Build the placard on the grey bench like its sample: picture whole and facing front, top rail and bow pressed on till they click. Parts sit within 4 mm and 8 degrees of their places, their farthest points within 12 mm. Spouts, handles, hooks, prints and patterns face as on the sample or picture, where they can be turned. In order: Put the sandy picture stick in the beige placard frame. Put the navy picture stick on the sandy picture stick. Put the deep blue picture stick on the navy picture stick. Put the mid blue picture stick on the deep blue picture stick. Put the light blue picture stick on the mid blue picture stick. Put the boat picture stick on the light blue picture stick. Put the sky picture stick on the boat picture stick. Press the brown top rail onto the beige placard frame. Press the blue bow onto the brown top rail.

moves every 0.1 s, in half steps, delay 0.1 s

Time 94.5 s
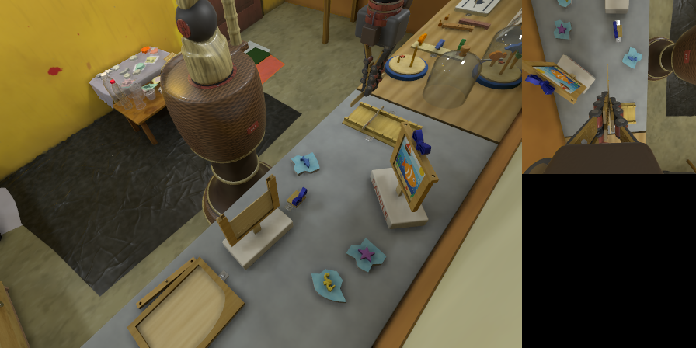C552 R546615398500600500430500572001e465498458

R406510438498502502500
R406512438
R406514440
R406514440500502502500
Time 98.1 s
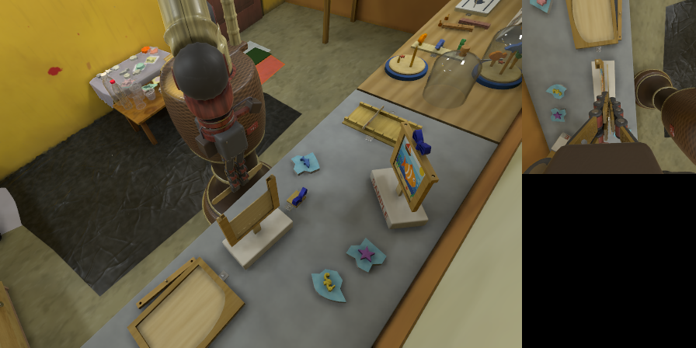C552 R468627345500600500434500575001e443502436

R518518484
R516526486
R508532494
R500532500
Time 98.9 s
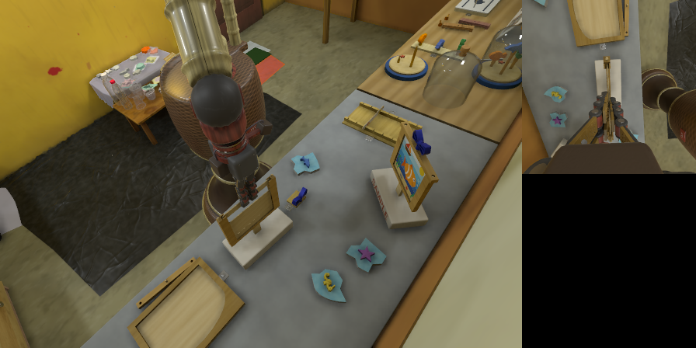C552 R471640341500600500434500575001e446508427

R500522504
R500510504
hold
R498500504
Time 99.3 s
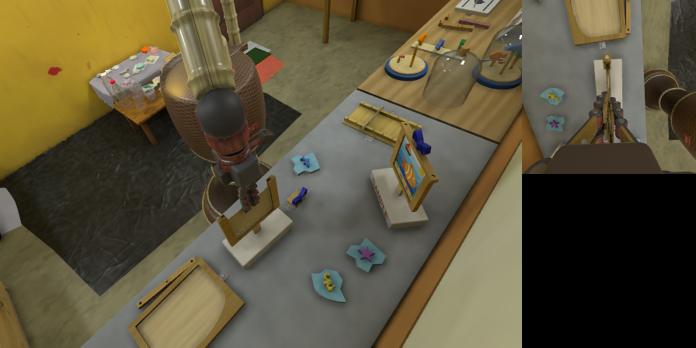C552 R471644341500600500434500575001e447510426

hold
hold
R498500502500500500512
hold
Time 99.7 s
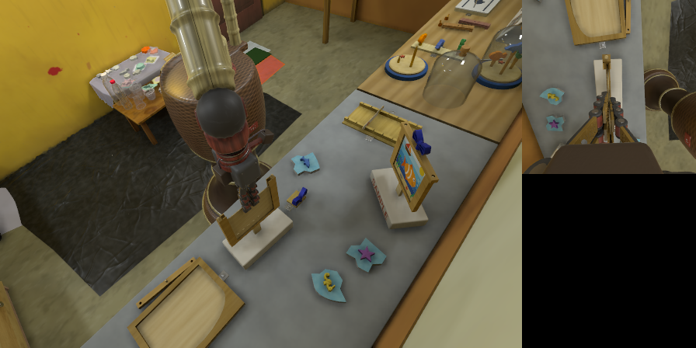C552 R471644341500600500434500575001e447510426

hold
hold
hold
hold
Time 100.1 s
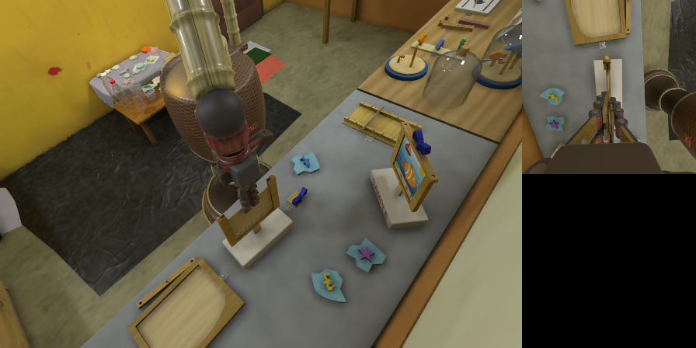C552 R471644341500600500434500575009e447510425

R500498504
hold
hold
hold
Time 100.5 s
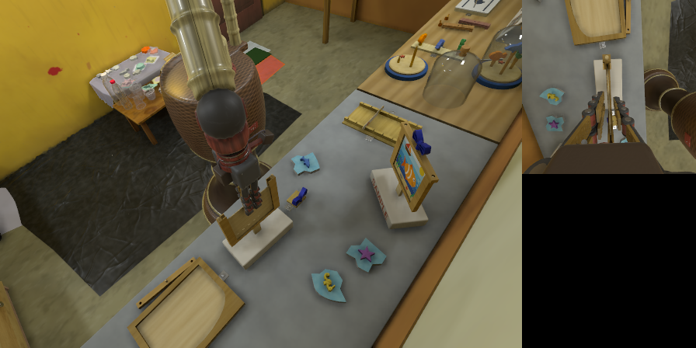C552 R471644341499600500434500575018e447510426

R498486502
R498470504
R502446508
R508430514
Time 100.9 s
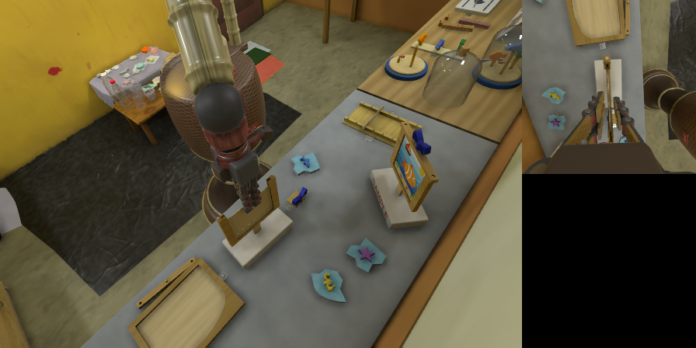C552 R471638342500600500434500575018e446507429

R524432528
R540448544
R558470562502498500500
R570488574
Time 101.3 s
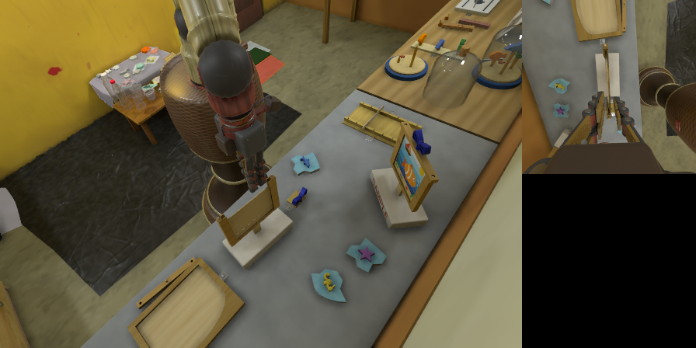C552 R480627350500600500434500575018e447501438

R574502582500498500500
R574504582500498498500
R572508582
R572514580502498498500
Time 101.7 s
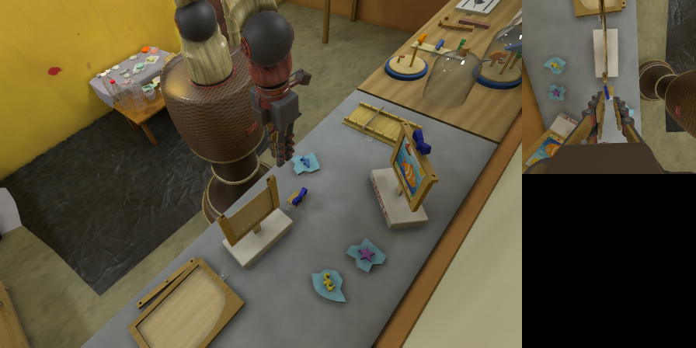C552 R497628367499600499433500574018e451499448

R572522578
R572528578502498500500
R572532578
R570536576500498498500
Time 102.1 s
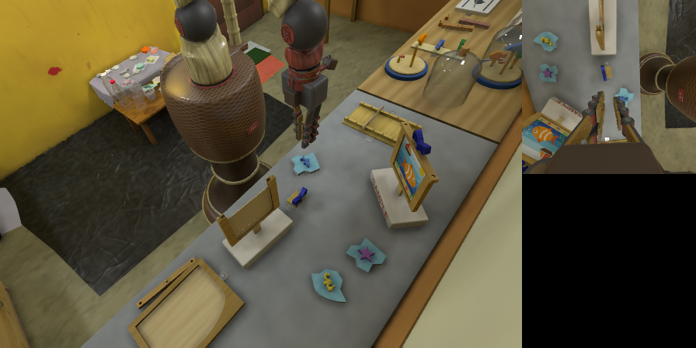C552 R513634384499600500432499573018e458499452

R568540574
R568540574500498498500
R568540574502498498500
R568540574502498498500
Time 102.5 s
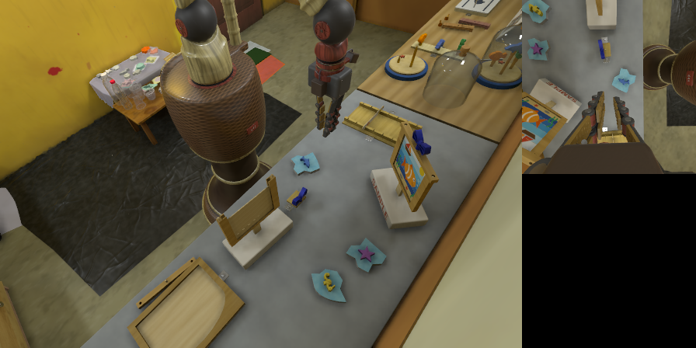C552 R529642400499600499431499572018e466502455

R570540574
R568540574500498498500
R568540574
R568540574502498496500
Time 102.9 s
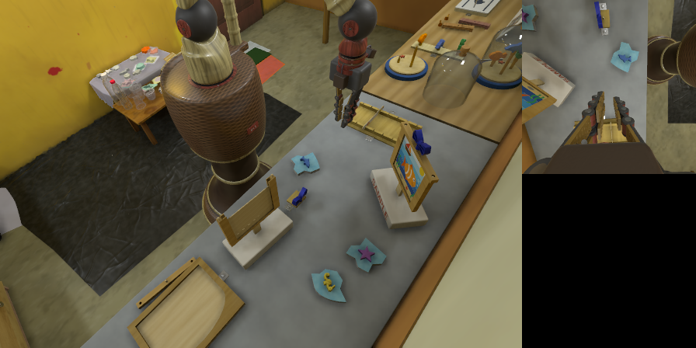C552 R545651416499600499430500572018e477506458

R568542574
R568540572502498498500
R570540574
R570540574500498498500
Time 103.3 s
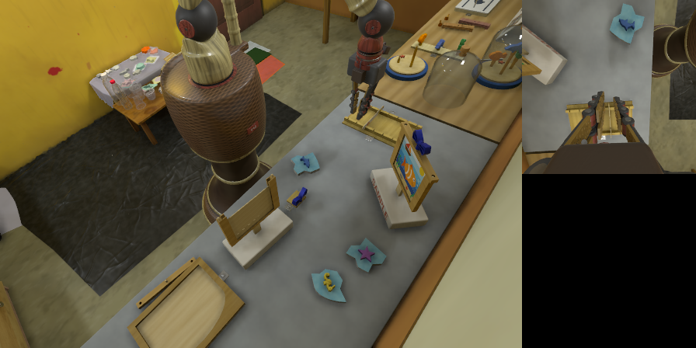C552 R560659432499600500429499571018e489513462

R568540572500496498500
R566540570
R556542560
R542542544
